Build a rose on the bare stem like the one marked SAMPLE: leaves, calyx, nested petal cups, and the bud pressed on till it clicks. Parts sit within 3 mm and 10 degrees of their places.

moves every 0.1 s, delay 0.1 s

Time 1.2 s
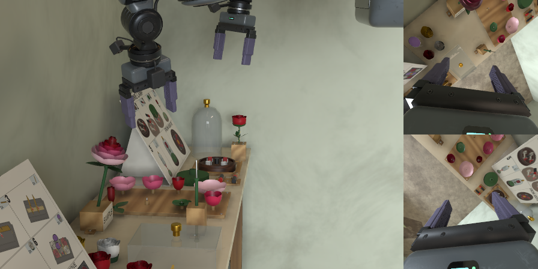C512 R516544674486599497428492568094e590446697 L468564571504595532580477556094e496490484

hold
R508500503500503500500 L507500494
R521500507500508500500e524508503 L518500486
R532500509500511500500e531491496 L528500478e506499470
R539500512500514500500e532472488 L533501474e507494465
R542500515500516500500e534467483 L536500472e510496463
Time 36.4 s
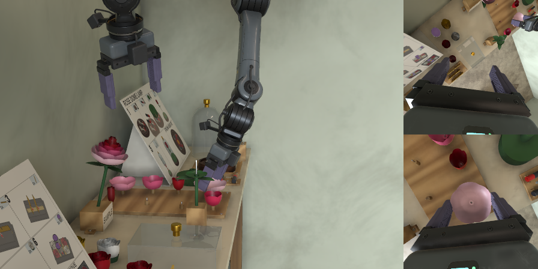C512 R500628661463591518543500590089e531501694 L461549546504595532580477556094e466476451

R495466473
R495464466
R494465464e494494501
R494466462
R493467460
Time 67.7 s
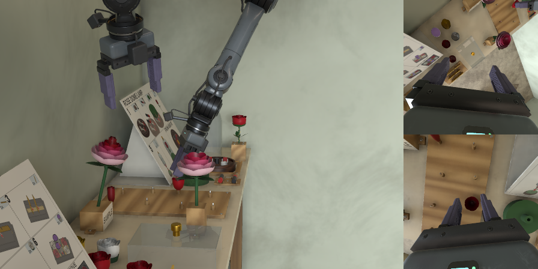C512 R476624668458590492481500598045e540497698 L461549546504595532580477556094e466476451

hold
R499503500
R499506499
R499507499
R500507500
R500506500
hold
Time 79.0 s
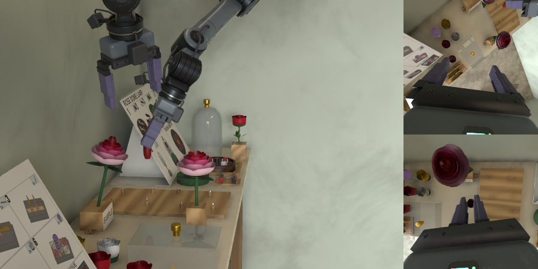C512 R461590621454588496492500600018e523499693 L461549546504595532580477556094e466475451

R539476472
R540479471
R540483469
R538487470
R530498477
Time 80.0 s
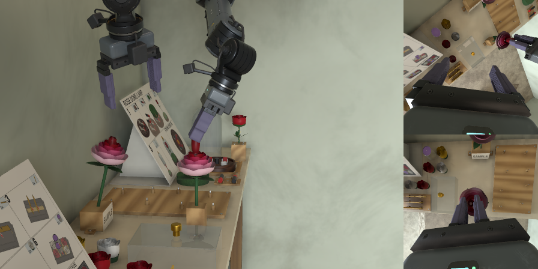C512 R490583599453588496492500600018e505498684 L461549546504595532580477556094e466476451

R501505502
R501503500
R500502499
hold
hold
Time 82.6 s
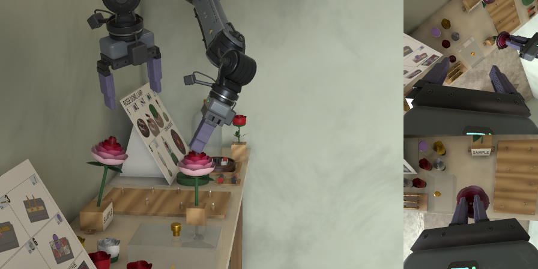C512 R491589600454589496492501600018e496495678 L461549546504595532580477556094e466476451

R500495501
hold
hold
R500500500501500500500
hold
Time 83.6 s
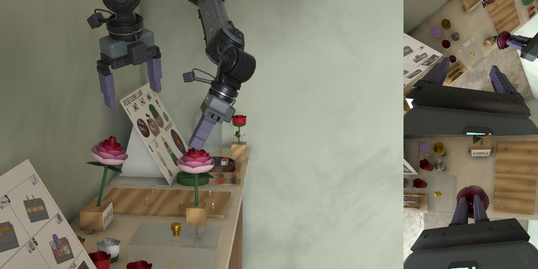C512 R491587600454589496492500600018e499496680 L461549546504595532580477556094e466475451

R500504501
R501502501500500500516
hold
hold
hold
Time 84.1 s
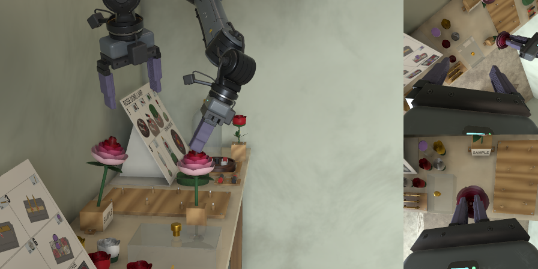C512 R491589600454589496491500600018e497495679 L461549546504595532580477556094e466475451

hold
hold
hold
hold
R501488499
R505476500500500500540
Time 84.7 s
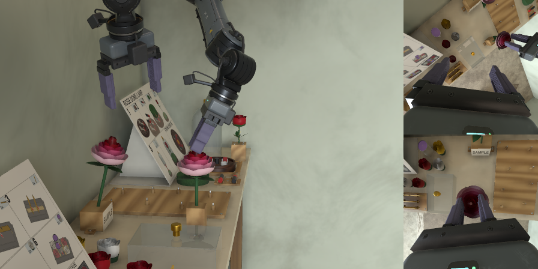C512 R491589600454589496492500600034e497495679 L461549546504595532580477556094e466475451

R521473502500500500540
R534476503500500500540e474483489
R531482503500500501540e472487483
R524489503500500500540e485498488
R514496502501500500533e497501496
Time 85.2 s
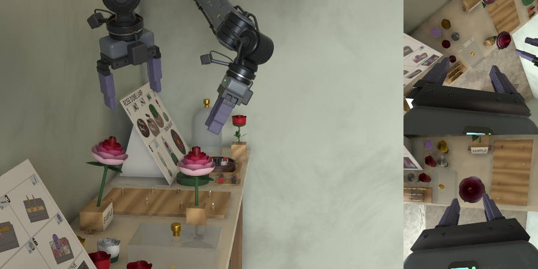C512 R502576601454588495491501600061e494491679 L461549546504595532580478556094e466476451

R505500501
hold
R500500500
hold
hold
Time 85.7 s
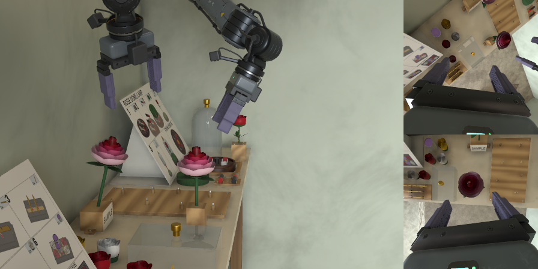C512 R506575601454588496491500600094e493492677 L461549546504595532580477556094e466476451

hold
hold
hold
hold
hold
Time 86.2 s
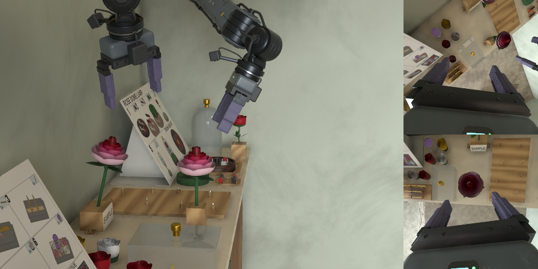C512 R506575601454589496491500600094e493492677 L461549546504595532580477556094e466476451

hold
hold
hold
hold
hold
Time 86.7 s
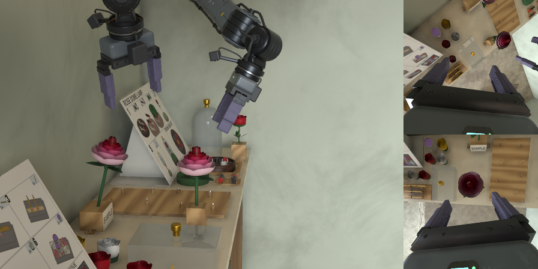C512 R506575601454589496491500600094e493492677 L461549546504595532580477556094e466476451

done
